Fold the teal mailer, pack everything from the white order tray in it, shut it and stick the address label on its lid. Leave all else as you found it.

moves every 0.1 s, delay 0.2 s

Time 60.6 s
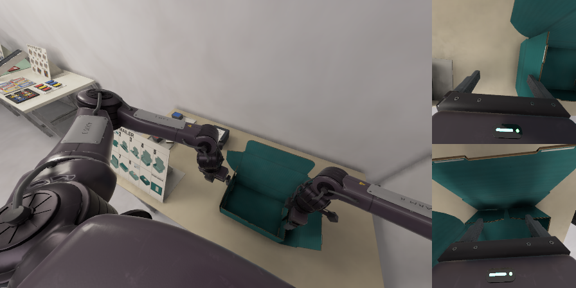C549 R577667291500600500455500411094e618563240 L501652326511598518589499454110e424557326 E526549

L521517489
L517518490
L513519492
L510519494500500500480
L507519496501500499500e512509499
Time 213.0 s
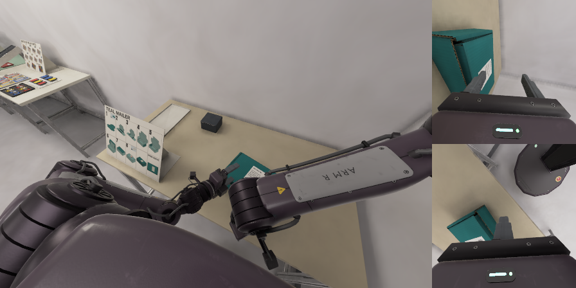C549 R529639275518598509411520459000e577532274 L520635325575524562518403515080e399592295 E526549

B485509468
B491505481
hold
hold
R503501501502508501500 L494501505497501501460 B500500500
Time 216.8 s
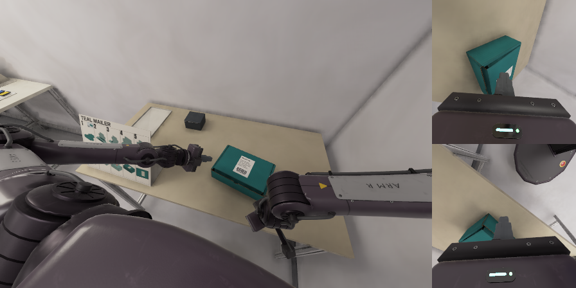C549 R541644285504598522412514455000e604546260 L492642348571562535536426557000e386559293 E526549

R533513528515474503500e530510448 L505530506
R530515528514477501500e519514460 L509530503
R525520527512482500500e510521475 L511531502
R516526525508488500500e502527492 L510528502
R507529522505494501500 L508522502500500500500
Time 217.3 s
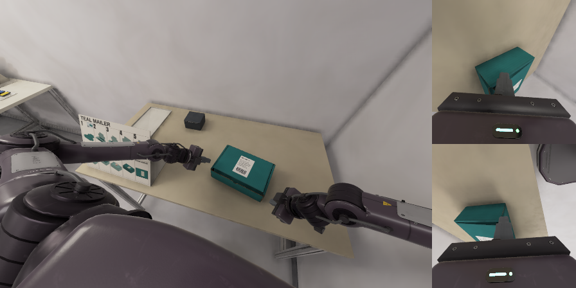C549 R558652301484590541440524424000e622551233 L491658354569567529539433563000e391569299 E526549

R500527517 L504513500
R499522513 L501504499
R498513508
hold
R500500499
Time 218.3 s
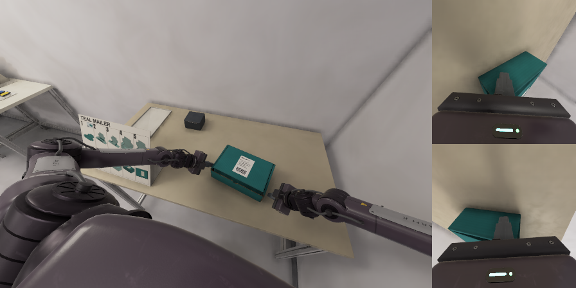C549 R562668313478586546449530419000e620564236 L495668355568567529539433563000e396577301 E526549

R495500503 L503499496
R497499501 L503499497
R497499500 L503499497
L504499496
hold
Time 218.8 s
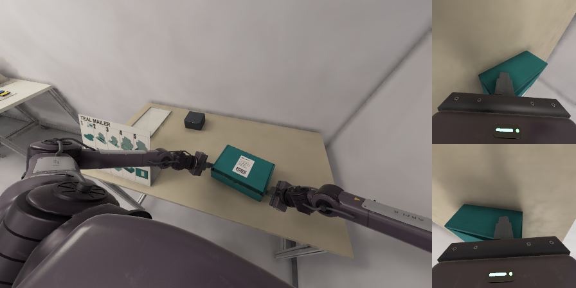C549 R560668316477586545451530418000e618564239 L496668354568567531538433564000e396577300 E526549

hold
R496498502 L505499496
L506498495
R496494503499499502500 L507495496498501500500
R496490504498499503500 L507491497496501501500
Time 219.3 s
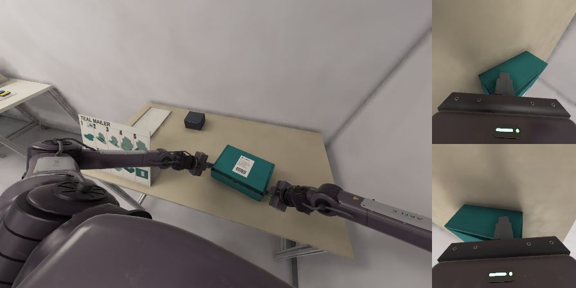C549 R560668316478587545451530418000e618564239 L496668354567567531538433564000e395578300 E526549

R497486506496500504500 L508486499495501502500
R498482507495500505500e496488510 L510483501493501503500
R500479510493499506500e496488510 L512480504491502503500
R501478512492499507500e495488511 L513479505490502504500
R502477514491500508500e494490512 L514477507489502505500
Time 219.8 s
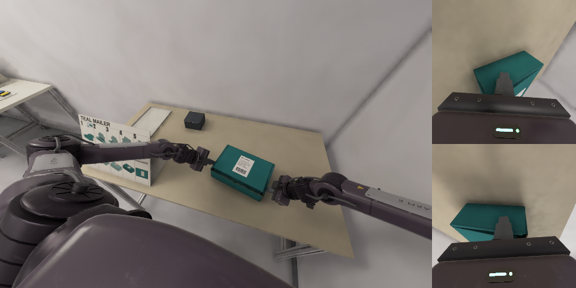C549 R561663318475589537450521416000e618560241 L497662356563574526541441570000e396576302 E526549

R503477516490499508500e491491516 L514477509489501505500
R510480514489500507500e490490518 L511478515489500506500
R511480516490500507500e488492519 L510481515489501506500
R510483516490500506500 L511483516490500506500
R510486515491500505500 L510486516490500506500
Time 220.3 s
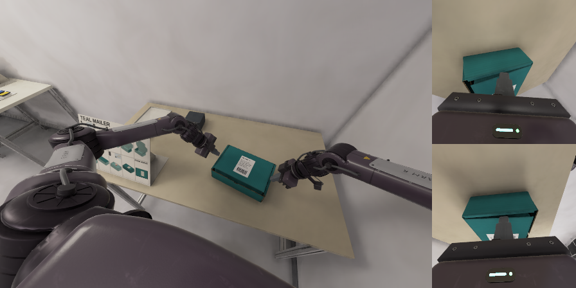C549 R564651326463590520449498414000e614554247 L503651363555583509547460579000e405576310 E526549

R509488514492500505500 L509488514492500505500
R508491512493500504500 L508490512493500504500
R506494508495500503500 L506493508495500504500
R505495505496500502500 L505494505496500503500
R502497502 L503496502
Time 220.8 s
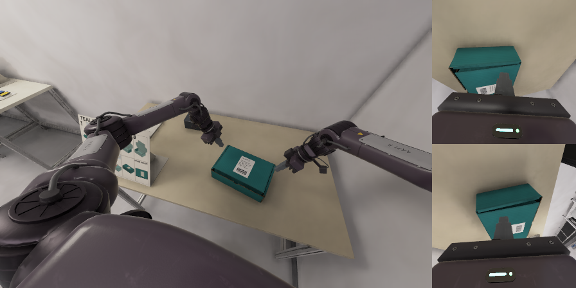C549 R569645334454589506450480416000e606552257 L508645371547588495550478584000e421575321 E526549

L501498500
hold
hold
hold
hold
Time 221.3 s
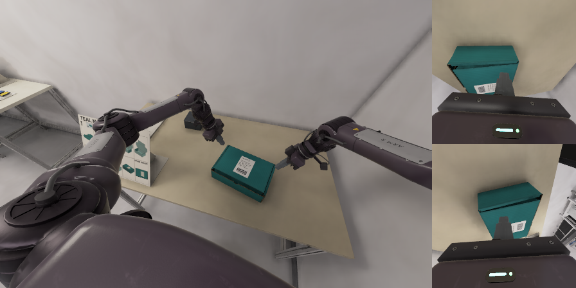C549 R570644336453588504450477416000e602552261 L509644372545589493550481585000e427574323 E526549

R498499496504495500540 L499499493506507497540
R496499493509489499540 L496499487513514494540
R493499490514483498540 L493500482520520491540
R490498489517478497540 L492499477525524489540
R490499488520476496540 L492499475529526489540
R490500488521474495540 L492500475531527489540
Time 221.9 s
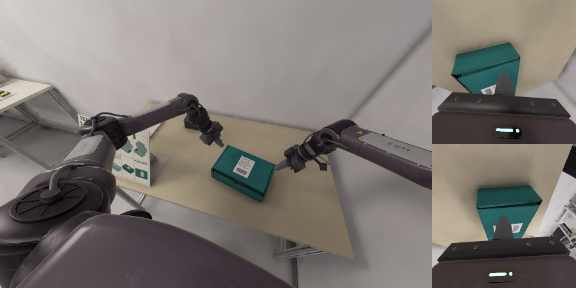C549 R568645334453588507464488408000e606551257 L507645368552586499562463569000e416574318 E526549

R490499488521473494540e507490490 L492500475532526491540
R489499488521473494540e507489490 L492499475534524492540
R489499488521474493540 L491499475536523493540
R490500487520474492540 L491499474537521494540
R490499487520474491529e507499490 L491499474538519495529
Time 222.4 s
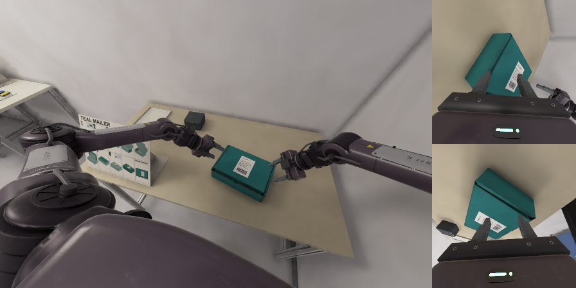C549 R562644328456588519513527405067e612546250 L502645355570570516571429500067e395569304 E526549

R489499488520474490500e507502490 L491499475539518496500
R489500488520474490500e506503491 L491499475540516497500
R490502488519475490500e506505491 L492501477538514498500
R490510490515481491500e503510496 L498512484529509499500
R490519492509488494500e501517501 L504524492518505499500
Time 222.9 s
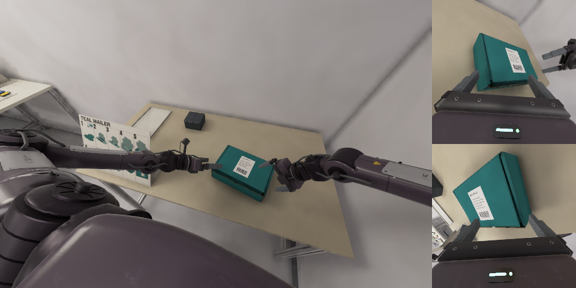C549 R556645323459586531561551440110e616545244 L497645342583546530552451430110e387563295 E526549

R491524496504494497500e499522505 L509530499509503500500
R493525499502498499500 L511531503503501500500
R494523497 L510527503e515524508
R496516498 L508521502
R494508499 L509511500
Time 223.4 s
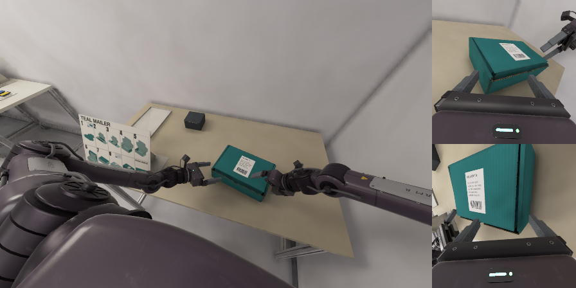C549 R551655320460584536577552463110e616553244 L499657338587535534544476413110e392576296 E526549

R492502502 L511504497
R491499504 L510499497
R492499503 L508499496
L506498495
R495497502 L506497495
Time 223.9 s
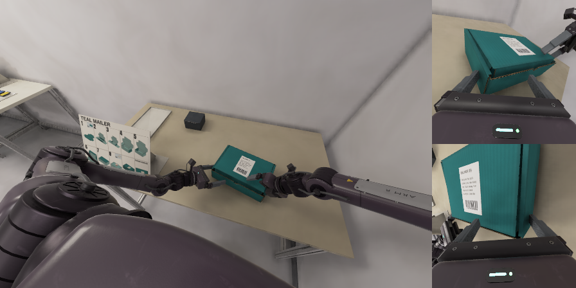C549 R547660321461585536577551463110e614557248 L504663339587535535544476414110e396582298 E526549

R496494504499499504500 L507494496497502500500
R497489506497499505500 L508489498494502502500
R498485508495500506500 L509484500492502503500
R498484508495500507500 L509482501491502503500
R498488506497499505500 L508487498494503502500
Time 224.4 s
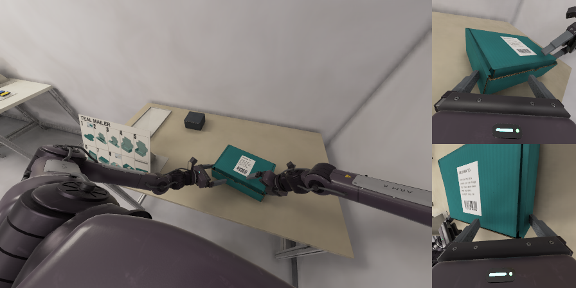C549 R548658322461586532577550460110e613556249 L504662340585539535547474415110e395580299 E526549

R496493503500499503500 L507493495
L506496494
hold
hold
R495492504500500504500 L509492496497502499500
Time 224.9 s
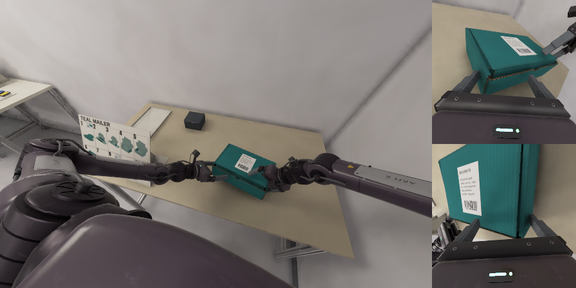C549 R549655323457586526575550457110e612554250 L505658341583546532548470418110e394576299 E526549

R496488507498500505500 L511488498494502501500
R498484511497499507500 L513483501491503503500
R500481513496499509500 L514479503488503504500
R502479516494500510500 L516476507486503505500
R503477518493500510500 L518474509484503506500
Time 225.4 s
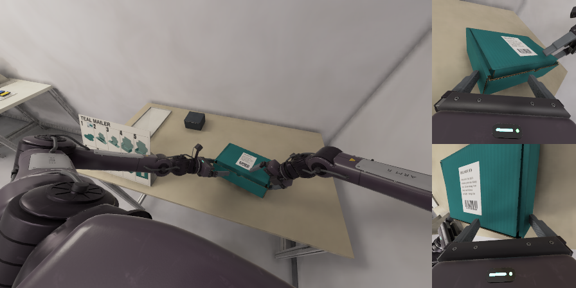C549 R550651326453586521572551453110e612553251 L507654344580554528551465421110e394573300 E526549

R504478520492500511500 L519475511483503506500
R505479522492500511500 L519476513483503506500
R506481522492500511500 L520478514483503507500
R506483522493500511500 L520479514484503506500
R505486521493501510500 L519482513485503505500
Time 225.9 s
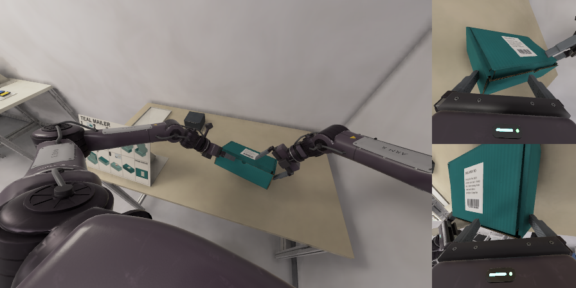C549 R556642335441581506564551443110e605551258 L512642354569571510558453434110e400571308 E526549

R504488518495501509500 L518485511487503504500
R501491514497501507500 L516488507489502503500
R498494510499501506500 L514491503492502501500
R496496506 L511494498495502499500
R494497502502500503500 L509495494
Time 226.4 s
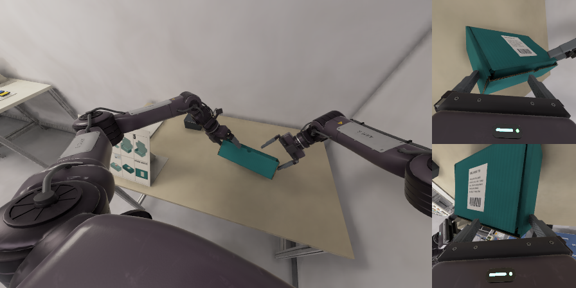C549 R561636344432573495557549434110e591553269 L518636362559580492565447445110e417571320 E526549

hold
hold
R490500496504501501500 L505499489502502495500
R487502490507501500500 L502502483506502493500
R484505485509500498500 L499505477510502490500
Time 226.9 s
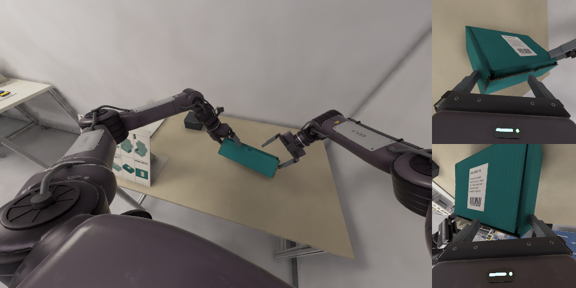C549 R562636344432573495558549435110e588555271 L518636363558581491565447446110e421570322 E526549

R482507482511500496500 L497507474511502489500
R480510480512500495500 L498507476510502490500
R479512479512499495500 L500506480508502491500
R480515480513499495500 L501506481507502491500
R480516481513500495500e515505482 L501507481507502492500
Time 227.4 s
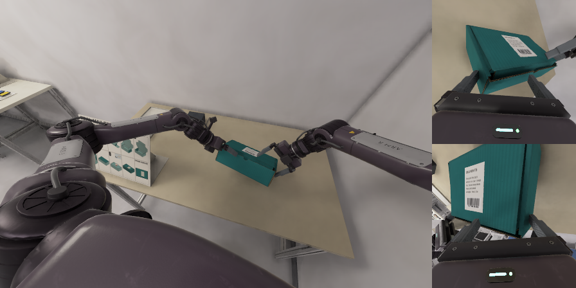C549 R556641335442581506565551443110e603552260 L513641355567574507559452435110e406572312 E526549

R481516483513500495500 L501508481508502492500
R482516485512499496500 L501508482508502491500
R484517487512499496500 L501509482507502491500
R486517489512500496500 L501510481508503491500
R488513491510500498500 L501514480511503490500
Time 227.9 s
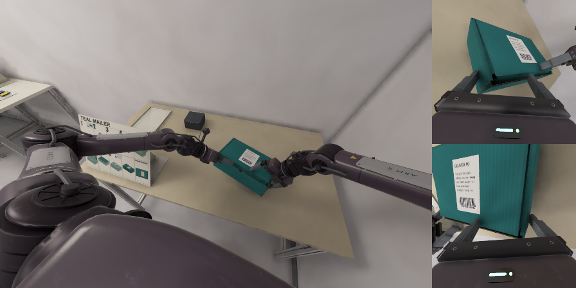C549 R550652325455586523573551454110e611553251 L510646349574565518554458427110e397571305 E526549

R489509494509499499500 L500519478513502489500
R491506497507499500500 L499521478513502489500e502515496
R492504498506499501500 L500519480512503489500
R497501497 L502515484510503490500
R502501494 L504513486508503492500
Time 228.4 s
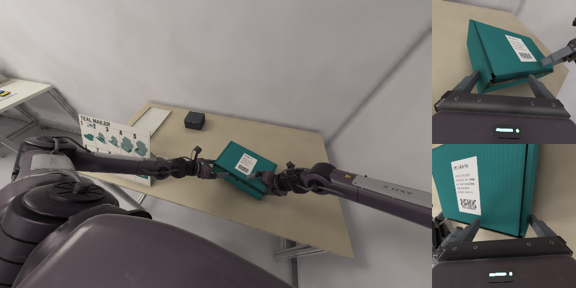C549 R547659322462586535577550461110e614557248 L506657342582548532549470418110e394574300 E526549

R506500493 L505509489506502494500
R508501494 L503505493504502495500
R507505497 L497502498
R504508501 L491500503
R501505502 L489499506
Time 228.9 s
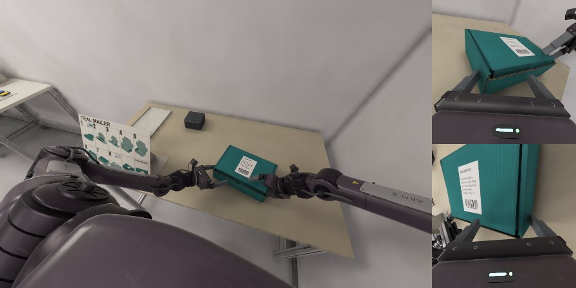C549 R550659319461584536577552463110e616558245 L505663338587535535544476414110e396582299 E526549

L489499505
L489499501
L489499497
L494499496
hold
